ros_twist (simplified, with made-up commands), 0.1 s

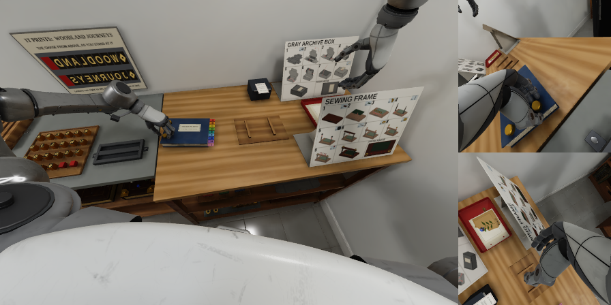R 666 -274 1236, 54 36 -76, -53 -55 -64, 60, tips 12 13 134, 25 88 135, 7 89 136, -11 89 131. L 533 396 934, 0 0 -100, -1 100 0, 33, tips 15 -26 134, 26 -75 135, 6 -75 135, -11 -43 71. Base. Head 9 57. Camera 124 12 1506, 53 9 -84, 16 -99 0

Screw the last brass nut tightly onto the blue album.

right_twist: {linear: {x: 0.000, y: 0.000, z: 0.000}, angular: {x: 0.00, y: 0.00, z: 0.00}}
right_gripper: {position: 0.059}
right_thumb: {thumb_x: 0.000, thumb_y: 0.000, thumb_z: 0.000}
right_index: {index_x: 0.000, index_y: 0.000, index_z: 0.000}
right_middle: {middle_x: 0.000, middle_y: 0.000, middle_z: 0.000}
right_ring: {ring_x: 0.000, ring_y: 0.000, ring_z: 0.000}
left_twist: {linear: {x: 0.001, y: -0.007, z: -0.015}, angular: {x: 0.00, y: 0.00, z: 0.00}}
left_gripper: {position: 0.027}
left_thumb: {thumb_x: 0.003, thumb_y: -0.020, thumb_z: 0.000}
left_index: {index_x: 0.000, index_y: 0.019, index_z: 0.000}
left_middle: {middle_x: 0.000, middle_y: 0.025, middle_z: 0.000}
left_ring: {ring_x: 0.000, ring_y: 0.000, ring_z: 0.000}
cmd_vel: {linear: {x: 0.000, y: 0.000}, angular: {z: 0.00}}
head: {pan: 0.00, tilt: 0.00}
